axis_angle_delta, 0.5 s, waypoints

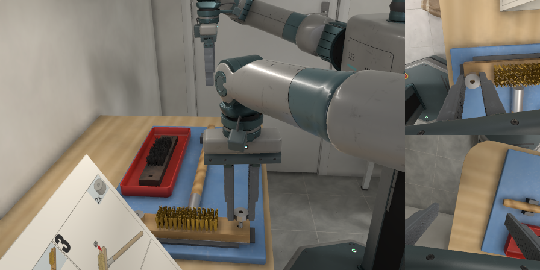R 444 -346 169, 0 0 -100, 20 98 0, 128. L 482 239 75, 0 0 -100, 99 -17 0, 27. Camera 613 765 505, -11 -89 -44, -99 14 -4

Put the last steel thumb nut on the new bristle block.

right position: 0.0 0.0 0.0
left position: 0.0 0.0 -1.2; rotation: -0.08 -0.09 -0.99 0.5; gripper: 1.7
